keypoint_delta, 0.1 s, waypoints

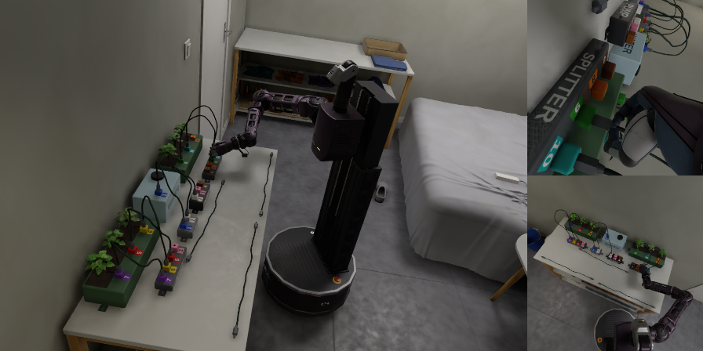R -140 998 1593, -85 42 30, -38 -11 -92, 0, tips 14 30 89, 16 43 91, 6 38 52, -9 35 47, -18 35 43. Base. Camera 1075, 7 57 82, 99 -12 0

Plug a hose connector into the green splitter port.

R500499500502500505499499496t503514493i503487491m500500501r500500500l501499500 B500500500
